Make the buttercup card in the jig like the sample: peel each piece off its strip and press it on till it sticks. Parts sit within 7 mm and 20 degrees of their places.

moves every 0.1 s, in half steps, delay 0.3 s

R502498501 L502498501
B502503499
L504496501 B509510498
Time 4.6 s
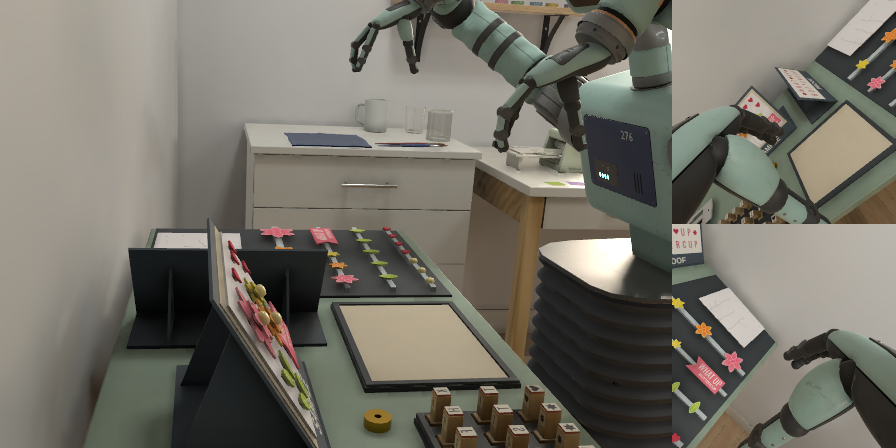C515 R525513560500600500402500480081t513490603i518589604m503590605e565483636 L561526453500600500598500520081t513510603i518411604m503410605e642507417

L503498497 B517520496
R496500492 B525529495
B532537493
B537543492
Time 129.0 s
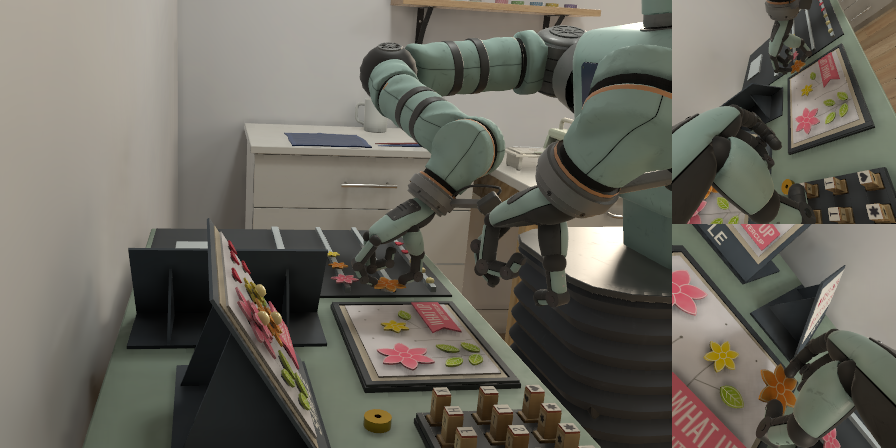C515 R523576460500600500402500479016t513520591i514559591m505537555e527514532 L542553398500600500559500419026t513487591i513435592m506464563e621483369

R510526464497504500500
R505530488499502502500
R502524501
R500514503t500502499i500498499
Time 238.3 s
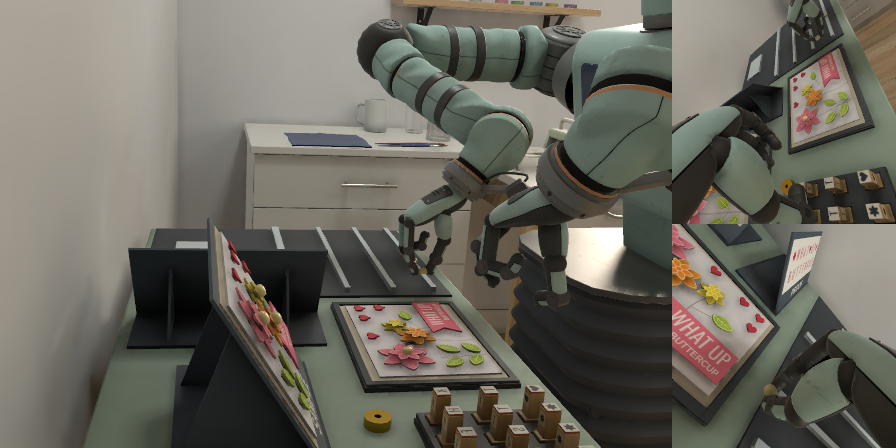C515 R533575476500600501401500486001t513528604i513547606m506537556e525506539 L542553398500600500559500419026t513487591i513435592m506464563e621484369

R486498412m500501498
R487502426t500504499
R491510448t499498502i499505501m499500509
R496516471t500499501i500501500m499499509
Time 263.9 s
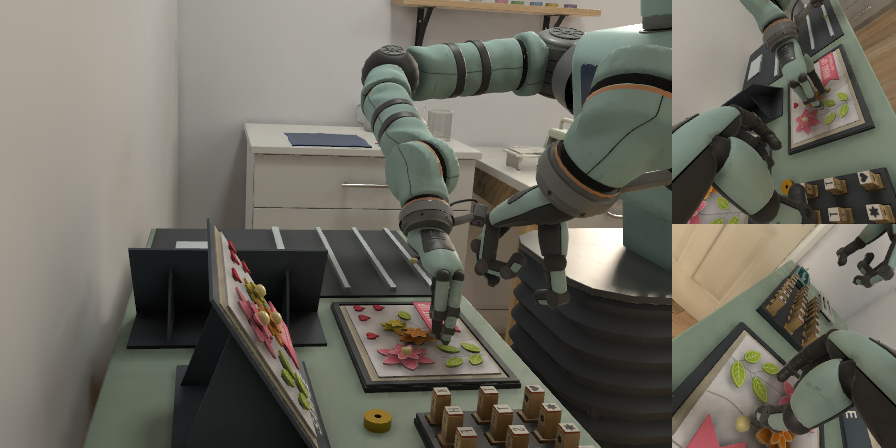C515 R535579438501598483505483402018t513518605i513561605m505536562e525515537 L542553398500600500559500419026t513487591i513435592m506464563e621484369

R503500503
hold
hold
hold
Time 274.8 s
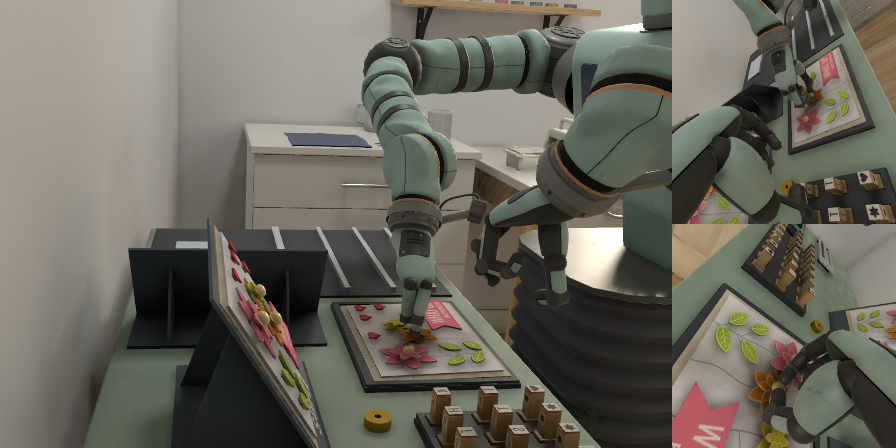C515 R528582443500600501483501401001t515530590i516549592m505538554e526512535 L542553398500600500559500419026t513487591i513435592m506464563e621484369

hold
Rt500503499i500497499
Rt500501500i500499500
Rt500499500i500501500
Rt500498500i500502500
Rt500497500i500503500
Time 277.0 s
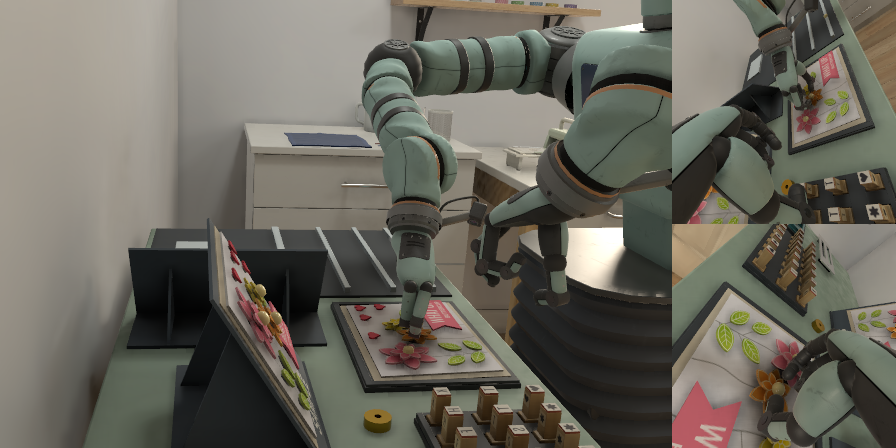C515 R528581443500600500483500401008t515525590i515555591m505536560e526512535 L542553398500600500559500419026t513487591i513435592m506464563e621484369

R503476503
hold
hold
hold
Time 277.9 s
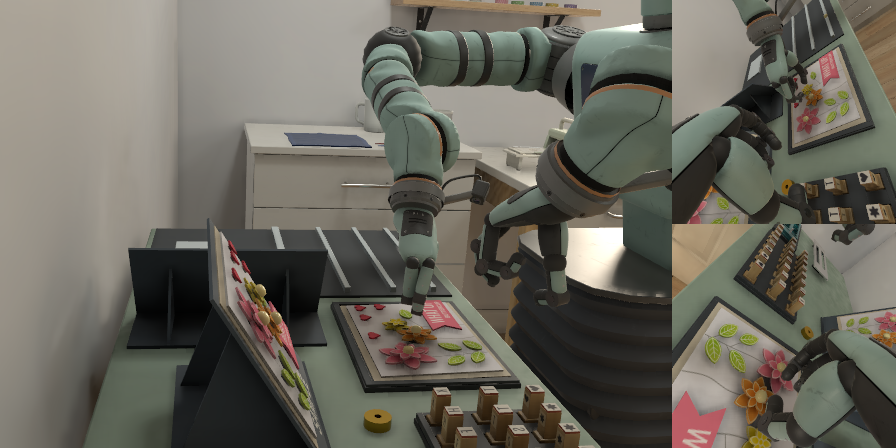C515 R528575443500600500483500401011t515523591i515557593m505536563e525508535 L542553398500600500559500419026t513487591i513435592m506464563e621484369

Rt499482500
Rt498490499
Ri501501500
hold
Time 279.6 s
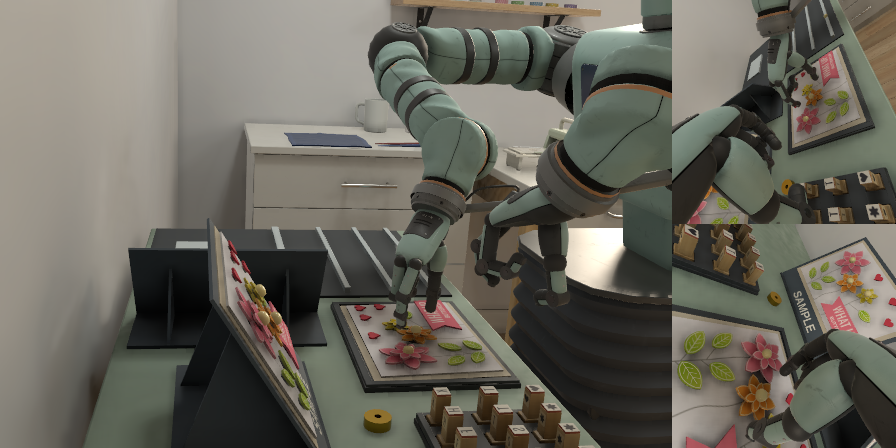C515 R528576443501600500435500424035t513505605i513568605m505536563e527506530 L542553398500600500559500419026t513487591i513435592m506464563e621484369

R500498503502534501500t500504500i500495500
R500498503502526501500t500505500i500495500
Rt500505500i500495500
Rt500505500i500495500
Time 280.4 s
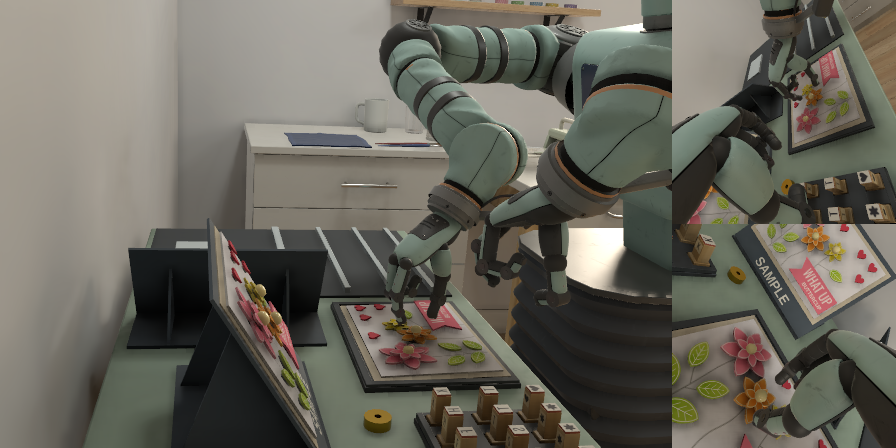C515 R527576443500600501412501453019t513515605i513557605m505536563e530505522 L542553398500600500559500419026t513487591i513435592m506464563e621484369

Rt500505500i501494500
Rt500505500i501494500
Rt499505500i500494500
Rt499505500i500495500
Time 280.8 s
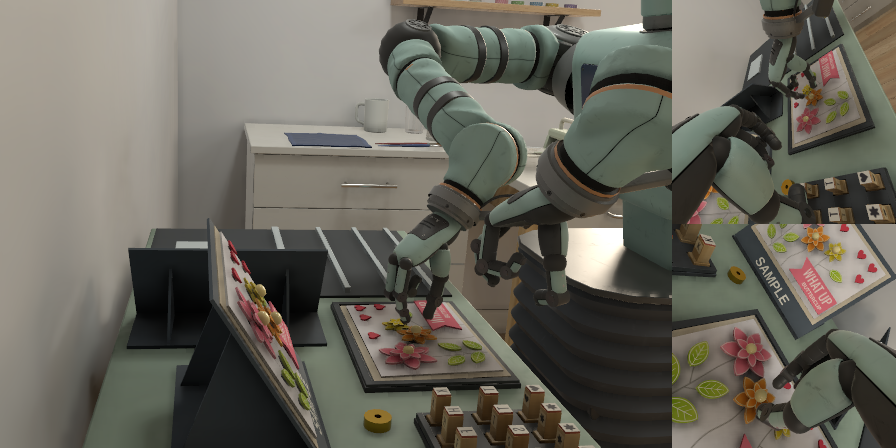C515 R527576443500600501412501453010t513521605i513551606m505536563e530505522 L542553398500600500559500419026t513487591i513435592m506464563e621484369

Rt500505500
Rt500506500
Rt500506500
Rt500506499
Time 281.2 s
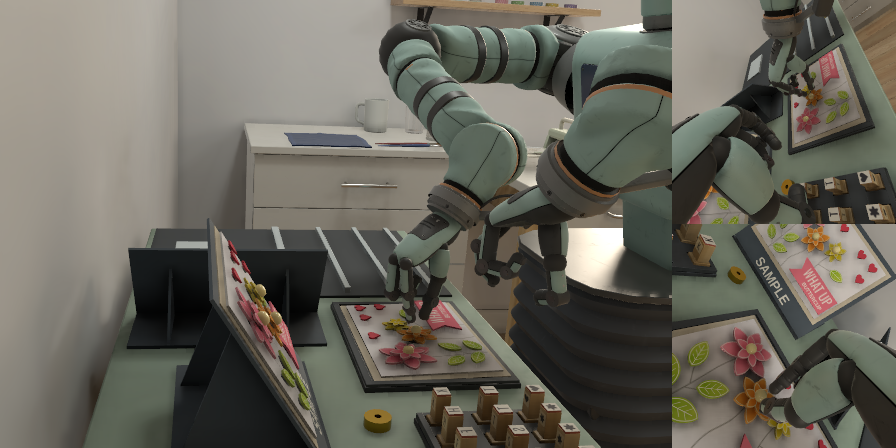C515 R527576443500600501412501453001t512526605i514544606m505536563e530505522 L542553398500600500559500419026t513487591i513435592m506464563e621484369

Rt500506499
Rt501505498i501496499m500500499
Rm500500497
hold
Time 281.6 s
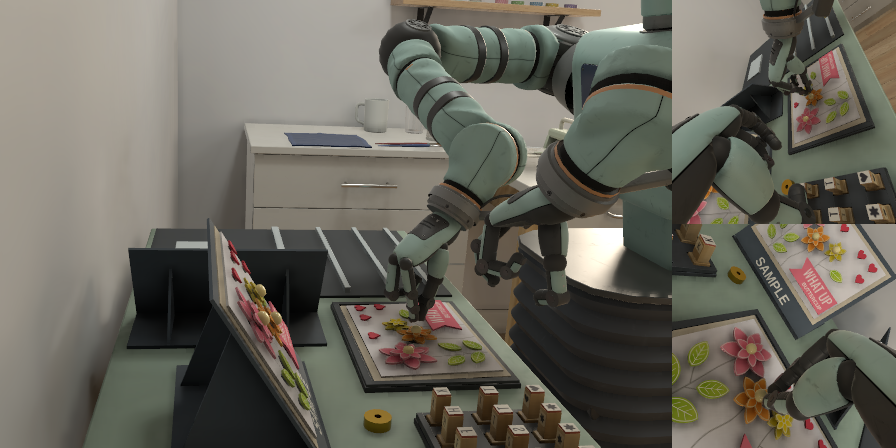C515 R527576443500600501412501453000t512532605i514541605m505536563e530505522 L542553398500600500559500419026t513487591i513435592m506464563e621484369

R503500503m500500497
R504504501497500500500m500500498
R504506501m500500498
R503506503
R502504501i500497499m500500499
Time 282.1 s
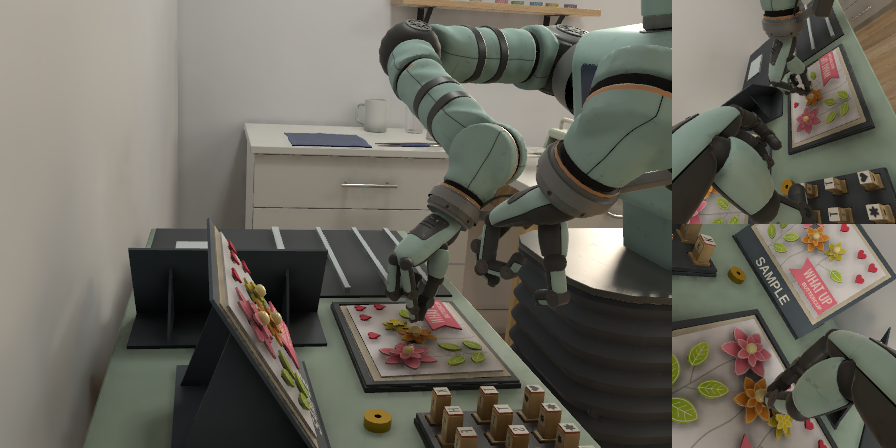C515 R528576443500600500412500453000t513532604i515541605m505537559e530506522 L542553398500600500559500419026t513487591i513435592m506464563e621484369

R502506501t500504499i500495498
R503508503i500497499
Rt501507498i502493497m500500499
Ri501492497m500500498
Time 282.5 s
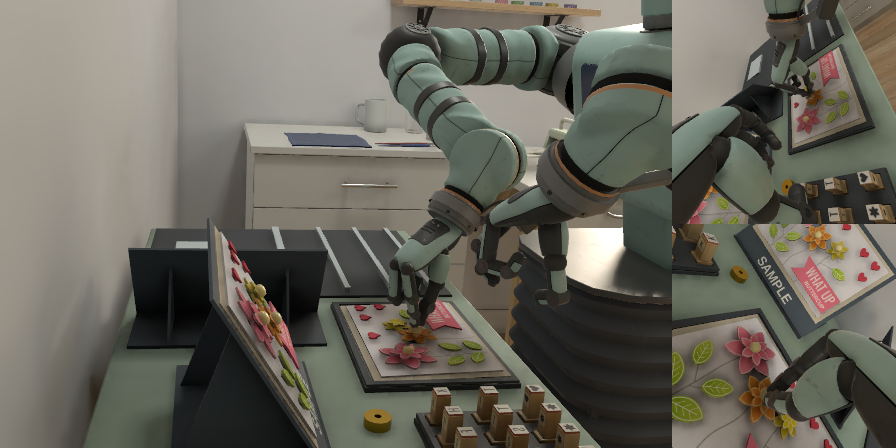C515 R528577443500600499412500453000t513532604i515541605m505537558e530506522 L542553398500600500559500419026t513487591i513435592m506464563e621484369

Ri501492497
Rm500500498
R502502504
R502488507500502500500t501502499i500500499m500500501
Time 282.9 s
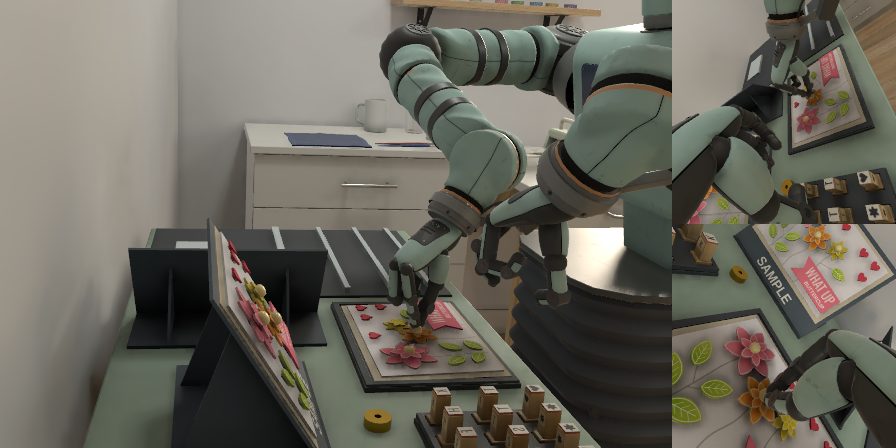C515 R528578443500600499412500453000t512532604i515540605m506537557e530507522 L542553399500600500559500419026t513487591i513435592m506464563e621484369

R503476518500504500500t501496500i499510501m500500505
R508474546500510500500t500492500i498515501
R513480574502516501500t500493500m500500505e487464537
R515488597502520501500t500495500i499509500m500500502
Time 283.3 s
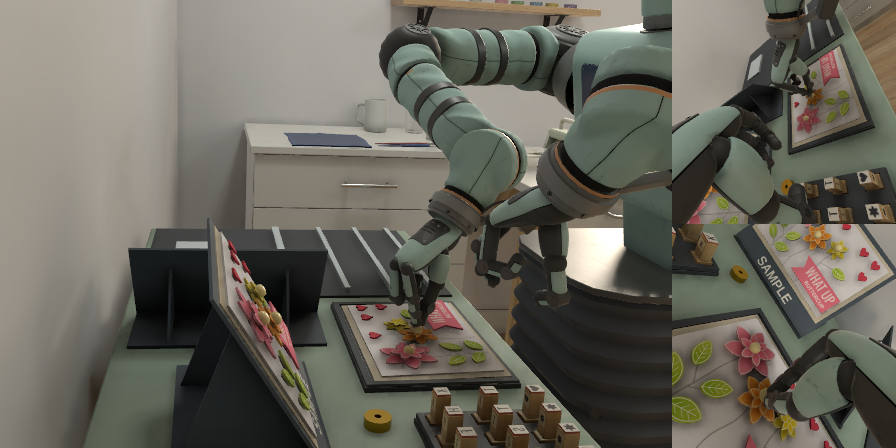C515 R528577443500600499412500453000t512531605i515540604m506537555e530506523 L542554398500600500559500419026t513487591i513435592m506464563e621484369

R516494608500522500500m500500502
R515498612501522498500
R515498612503522500500
R517498614503522500500
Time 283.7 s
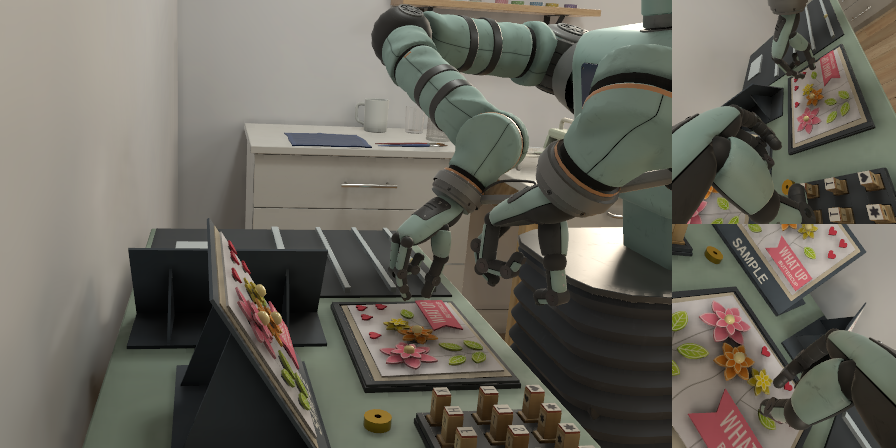C515 R530573457499600499407499463008t512524604i513554605m506536561e527499531 L542553398500600500559500419026t513487591i513435592m506464563e621484369

R517498614501522498500
R518498612501522498500
R517498614503522500500
R517498614503522500500
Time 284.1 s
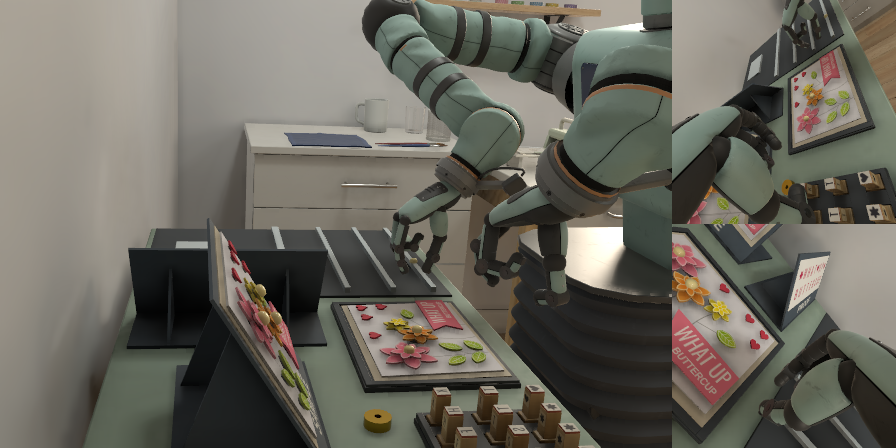C515 R532573482499600499402499478009t513524604i513555605m506537562e524494545 L542553398500600500559500419026t513487591i513435592m506464563e621484369

R514500598503520500500e502530588
R507500556503512500500e500542565
hold
hold
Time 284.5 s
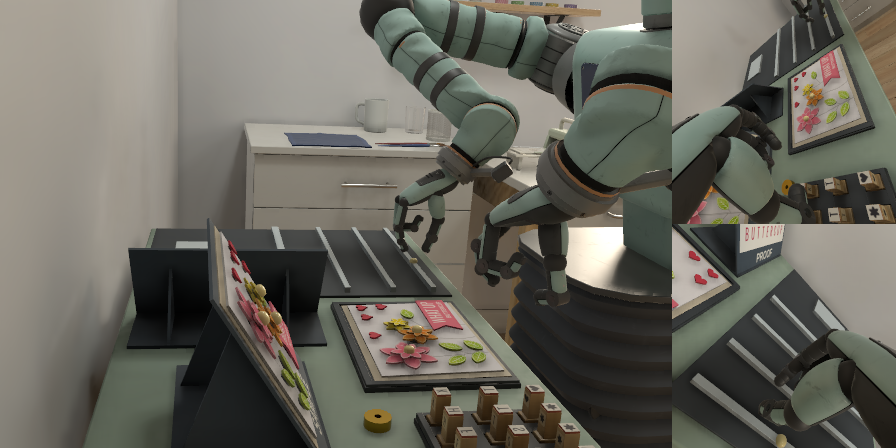C515 R536573508500600499400500496009t513524604i513555605m506537562e524493566 L542553398500600500559500419026t513487591i513435592m506464563e621484369

hold
hold
hold
R503500505 L502492504
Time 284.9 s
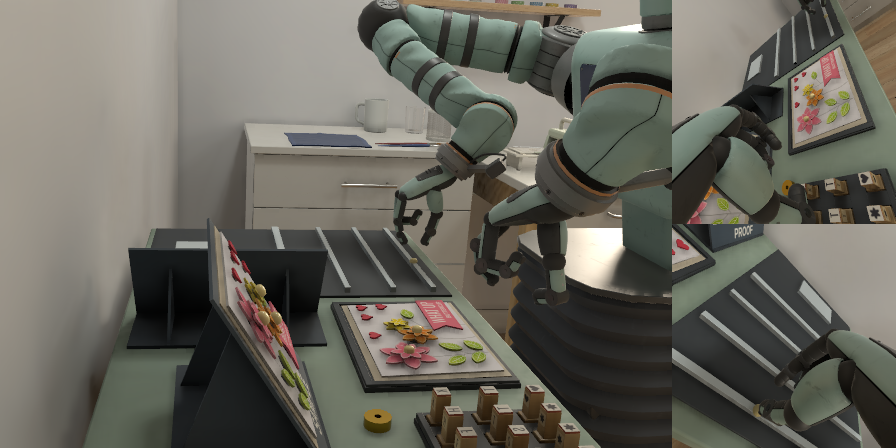C515 R536573513500600500400500499009t513524604i513555605m506537562e524496568 L542553399500600500559500419026t513487591i513435592m506464563e621484369

Re503506505 L503486503e498492499
Re505504507 L503478503e498484499
Re509498505 L503470503e498480496
Re510496503 L503468503e498480496
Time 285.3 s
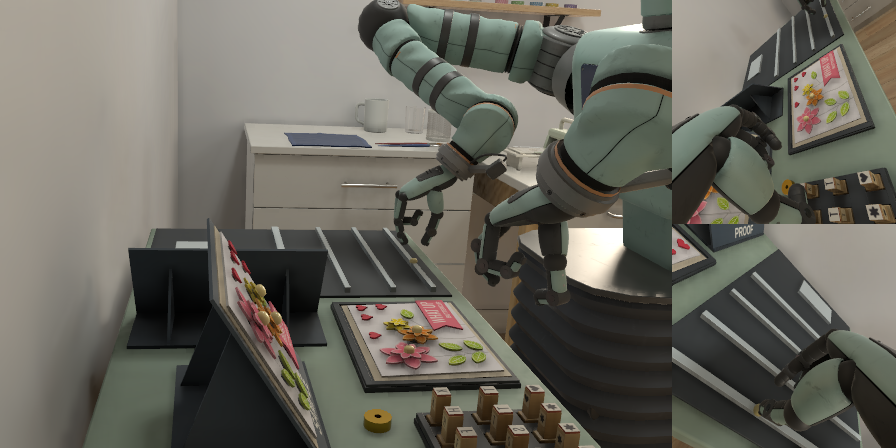C515 R536574513500600500400500499009t513524604i513555605m506537562e524496569 L542553399500600500559500419026t513487591i513435592m506464563e622483369

R502500501e512494505 L502462501e500478494
Re513494503 L502462501e501478496
Re513490503 L500460503e501476496
R502498501e513490503 L502462501e501478496
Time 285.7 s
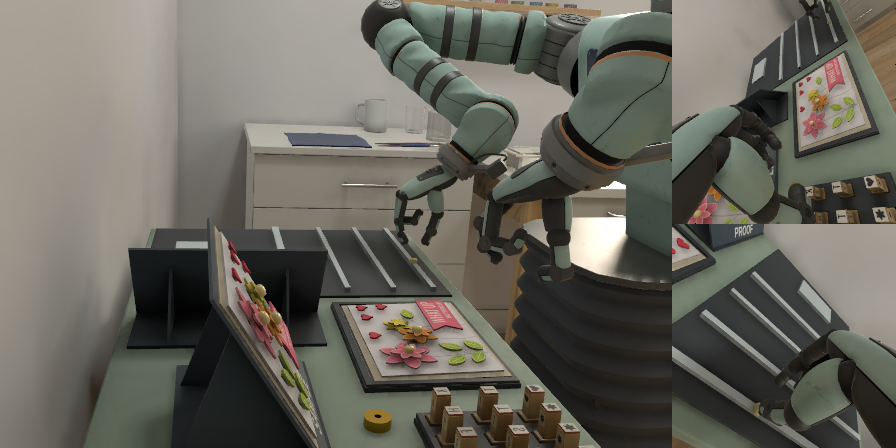C515 R536573513500600500400500499009t513524604i513555605m506537562e527495569 L542546399500600500559500419026t513487591i513435592m506464563e622477368

Re512490502 L502464501e501482496
Re512490502 L502468501e501486496
R502496501e510490501 L500472503e500490497
Re507492501 L500480503e500496497
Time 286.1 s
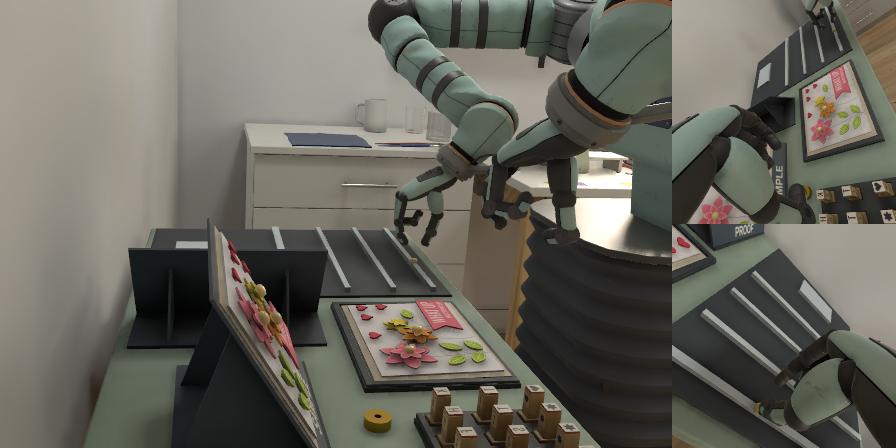C515 R536574513500600500400500499009t513524604i513555605m506537562e529492569 L542538398500600500559500419026t513487591i513435592m506464563e623472367

L502488501e500502497
L502494501e498506499
hold
hold
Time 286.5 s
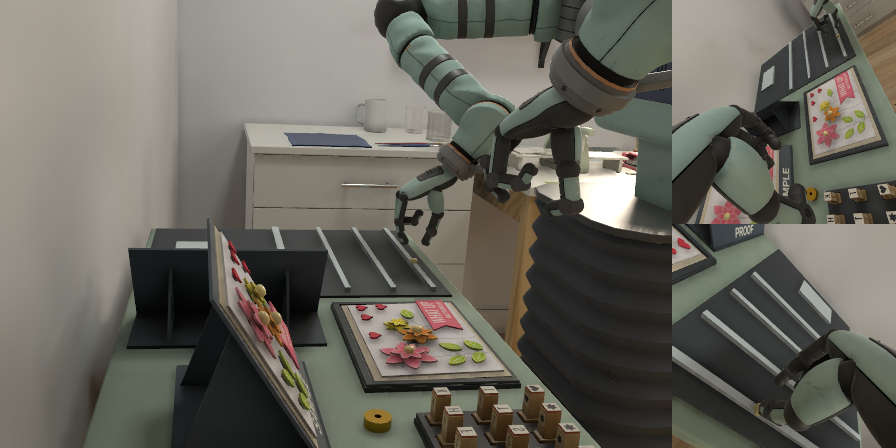C515 R536574513500600500400500499009t513524604i513555605m506537562e531491569 L542534398500600500559500419026t513487591i513435592m506464563e623470367

hold
hold
R506510521499504502500e506520524
R506520536499508502500e513538543
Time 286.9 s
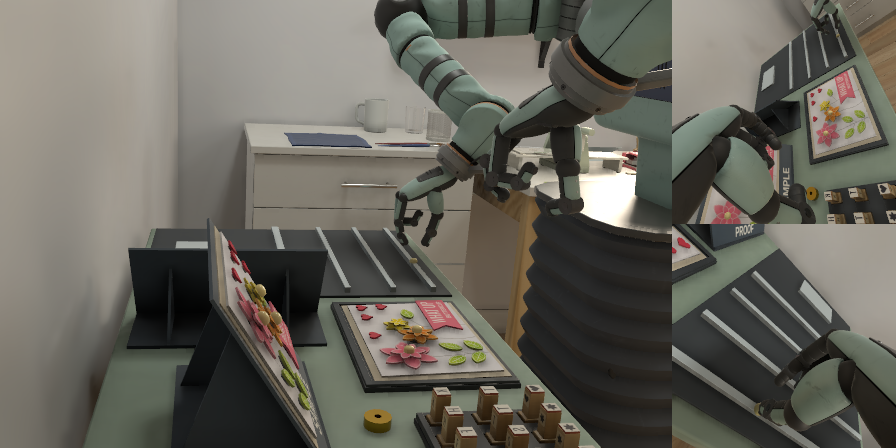C515 R536574513500600500400500499009t513524604i513555605m506537562e531491569 L542534398500600500559500419026t513487591i513435592m506464563e623471367

R505514528e510528532 L502496504
R504504511500502500500
hold
hold
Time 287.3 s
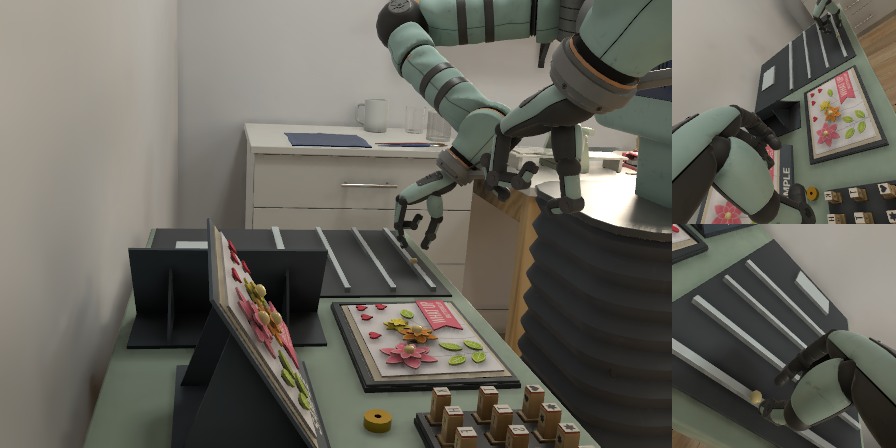C515 R537577517499600500400499503009t513524604i513555605m506537562e532495574 L542534398500600500559500419026t513487591i513435592m506464563e623471367

R502496501
hold
R500500500
R500508494498502499500e503516500
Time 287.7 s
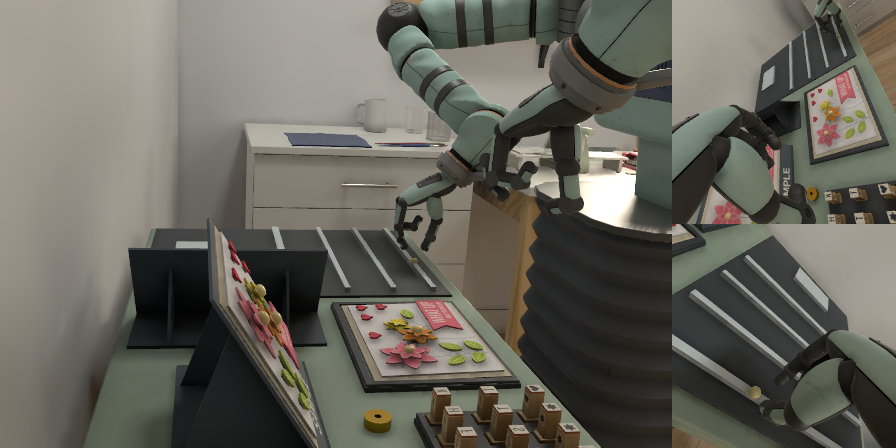C515 R537577517500600500400500503009t513524604i513555605m506537562e533496575 L542534398500600500559500419026t513487591i513435592m506464563e623471367

R499516492e507532504
R501524496e512544510
R502522501e512540513
Re506520508
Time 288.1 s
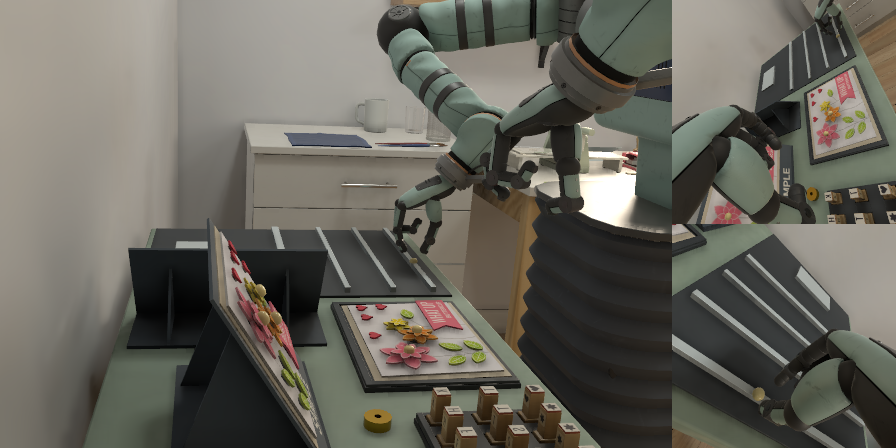C515 R537578516500600499400500504009t513524604i513555605m506537562e533498575 L542533398500600500559500419026t513487591i513435592m506464563e623471367

R503500503500500500500
hold
hold
Rt500505500i500495500
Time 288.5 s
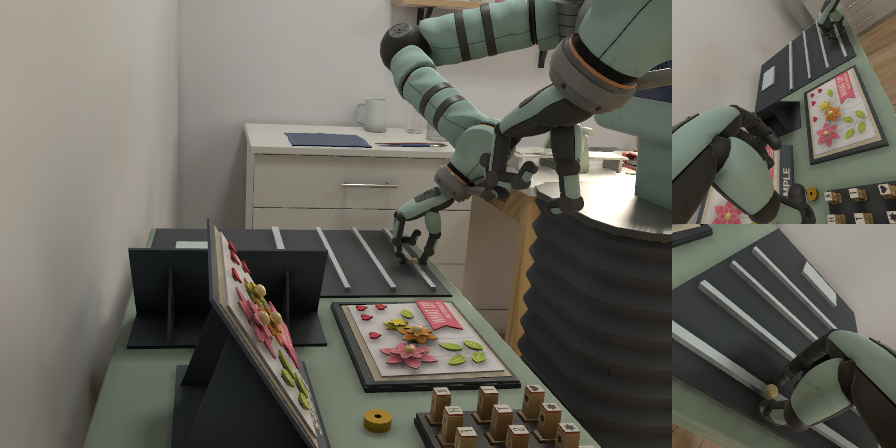C515 R537582516500600500400500504009t513524604i513555605m506537562e535505577 L542534398500600500559500419026t513487591i513435592m506464563e623471367

hold
Rt500505500i500495500
Rt500505500i501495500
Rt501504499i501495499
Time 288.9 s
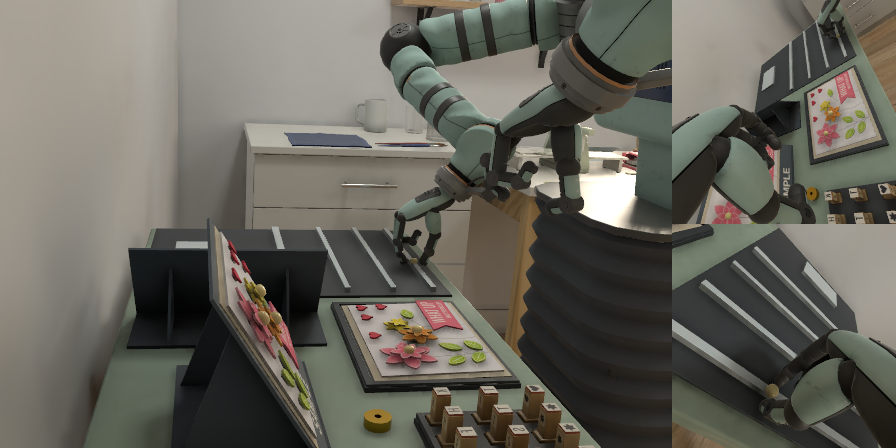C515 R537582516500600500400500504005t513527604i513552605m506537562e535505577 L542533398500600500559500419026t513487591i513435592m506464563e623471367

Rt501506498i501493498m500500497
Rt501504498i501495498
Rt500506498i501493498
Rm500500497
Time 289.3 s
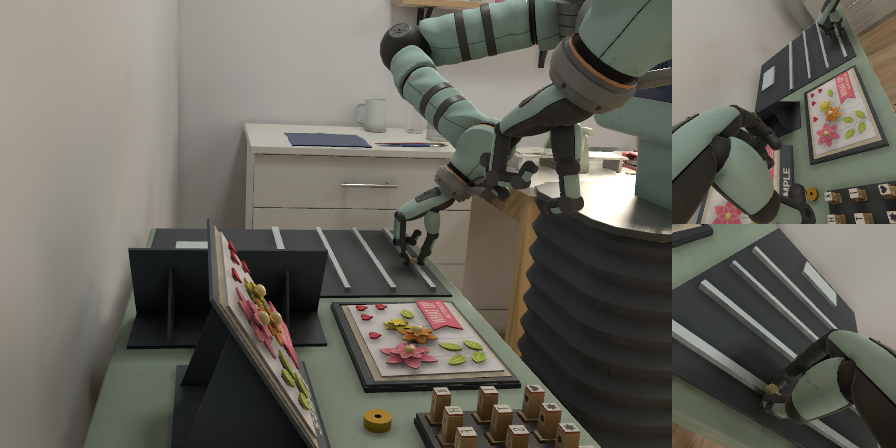C515 R537582516500600500400500504001t513529605i513550606m506537562e535505577 L542533398500600500559500419026t513487591i513435592m506464563e623471367

Rt500507498
R502494501m500500497
R502488501e505504510
R502480501i501493498m500500498e507506516
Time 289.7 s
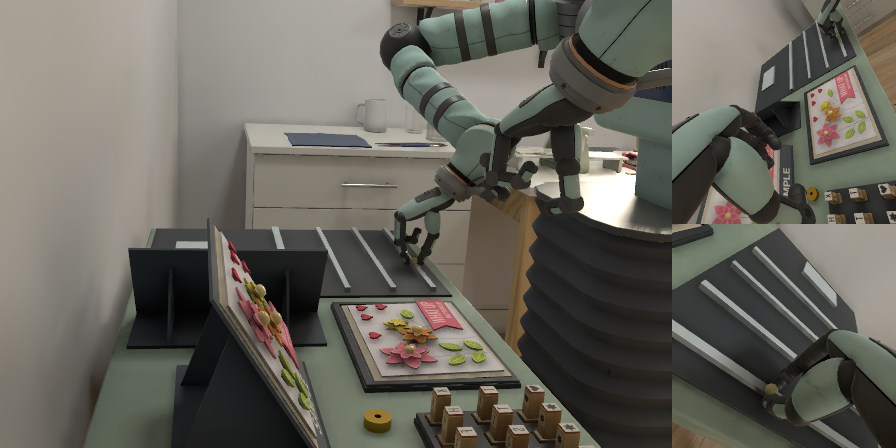C515 R537582516500600500400500504001t513529604i513549606m506537558e535505577 L542533398500600500559500419026t513487591i513435592m506464563e623471367

R500470503e504500517
R503472503t501507498m500501498
R502484501t501508498
R502494501i501493497
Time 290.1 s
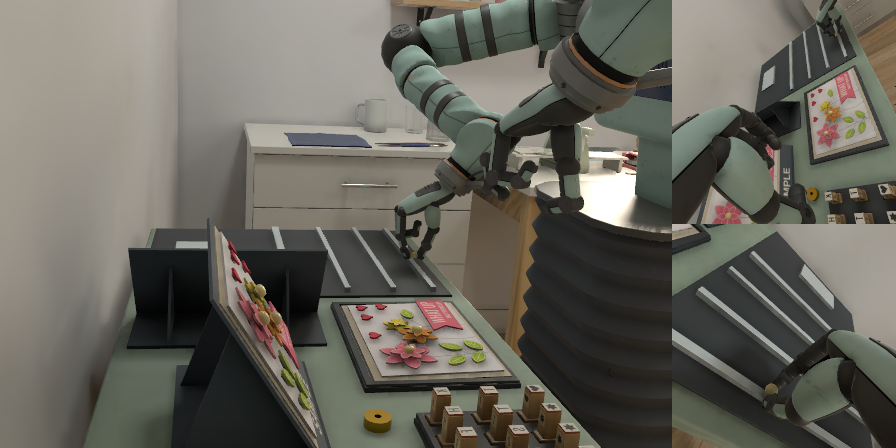C515 R537579516501600500400501504001t512529604i513549606m506537556e536506579 L542533398500600500559500419026t513487591i513435592m506464563e623471367

Ri501492497
hold
R499494492m500500499
R495486472500498500500t501509498
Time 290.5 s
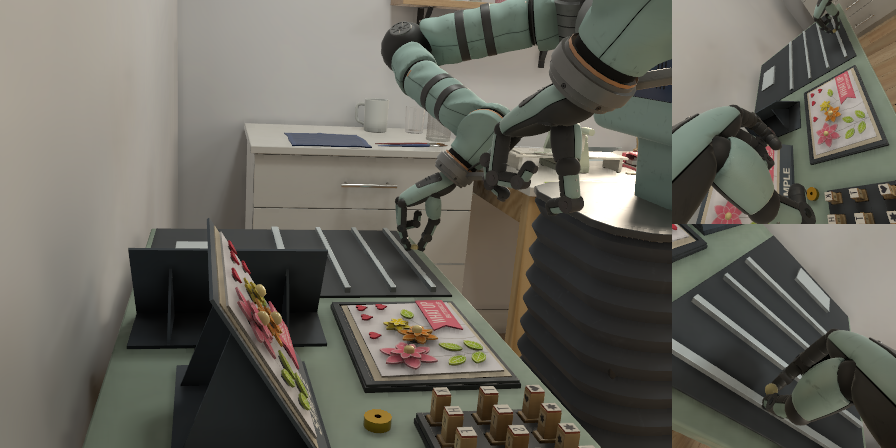C515 R537577516500600500400500504001t513530604i513548605m506538554e536505580 L542533398500600500559500419026t513487591i513435592m506464563e623471367

R490484447500496500500
R484490426
R482496416500496500500t502509497i502491497
R481498414t502510497i502490497e494504424
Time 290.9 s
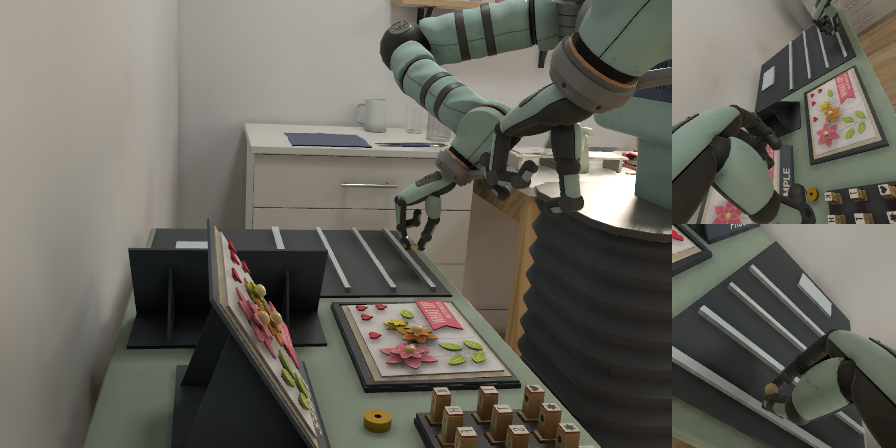C515 R535575510501600500400501503001t513530605i513548605m506538553e534505574 L542533399500600500559500419026t513487591i513435592m506464563e623471367

R483496415499496502500m500500499e498504422
R483496415e502506426
R481498414497496500500
R481496414
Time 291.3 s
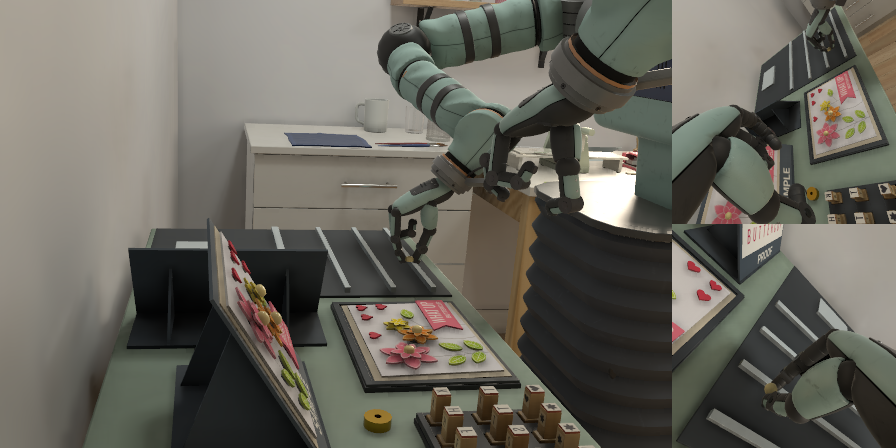C515 R531575490501600501400501500000t513530605i514549606m506538553e533506557 L542533398500600500559500419026t513487591i513435592m506464563e623471367

R483496415499496502500
R481496414499496502500t501508497i501491497
R482498416499496502500
R484500423
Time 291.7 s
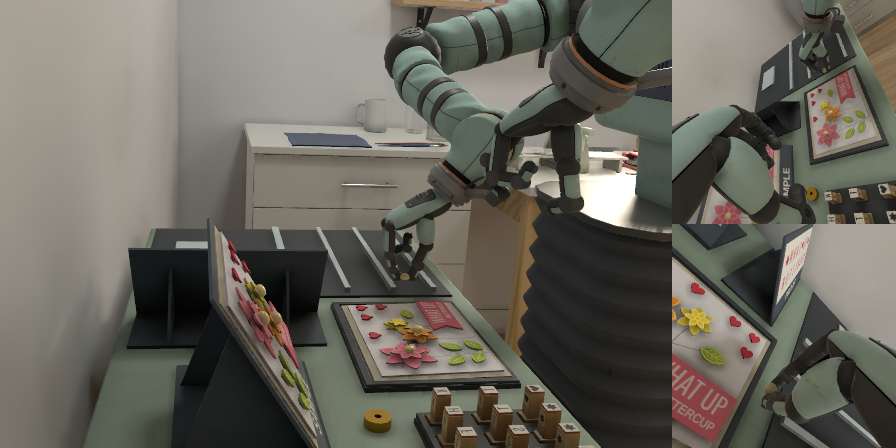C515 R528575473501600500400501499000t513530605i514549606m506538552e534507545 L542533398500600500559500419026t513487591i513435592m506464563e623471367

R488506440499496502500t501509497
R493514462i501490496
R496518483
R500516497t501510497
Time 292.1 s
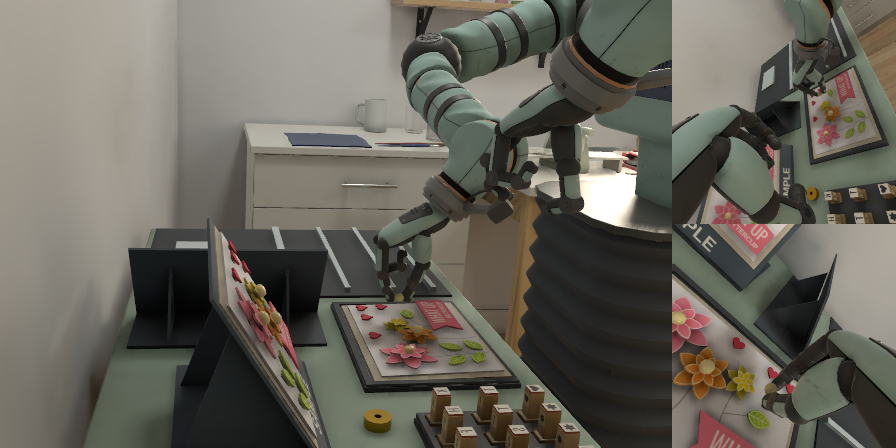C515 R524576454501600501400501496001t513530604i514549606m506538552e541510527 L542534398500600500559500419026t513487591i513435592m506464563e623471367

R500508503
R500502503497500500500
hold
hold
